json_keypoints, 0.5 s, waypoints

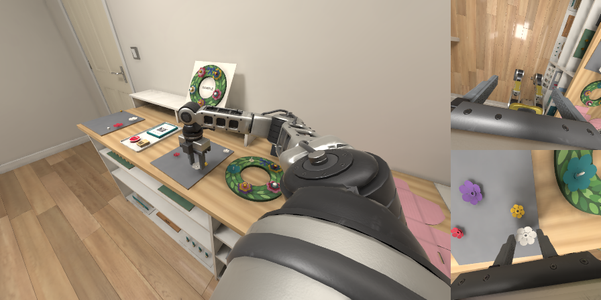R 442 -396 54, 0 0 -100, -100 -1 0, 43. L 390 106 395, 0 0 -100, 0 -100 0, 110. Base. Head -56 35. Camera 90 -73 447, 46 -68 -57, -83 -56 0
{"right": {"points": [442.2, -396.9, 173.8, 473.7, -396.1, 53.8, 410.5, -396.9, 53.9]}, "left": {"points": [389.9, 106.5, 514.5, 389.9, 41.4, 394.6, 389.8, 171.4, 394.4]}, "base": [0.0, 0.0, 0.000], "head": [-0.977, 0.612]}

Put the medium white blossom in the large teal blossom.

{"right": {"points": [347.7, -467.2, 198.2, 378.4, -466.8, 78.3, 317.8, -467.2, 78.2]}, "left": {"points": [389.4, 106.1, 514.7, 389.5, 41.0, 394.8, 389.4, 171.0, 394.7]}, "head": [-0.976, 0.612]}
